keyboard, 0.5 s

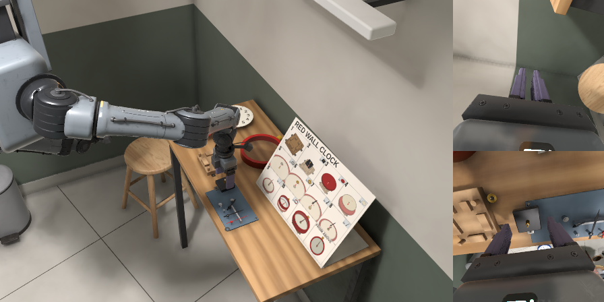R -11 1228 1195, -1 100 0, 45 0 -90, 74. L -455 1238 1555, 66 0 75, 0 100 0, 16. Base. Camera 1279, 0 68 74, 100 0 0

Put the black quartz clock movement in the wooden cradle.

R> f22
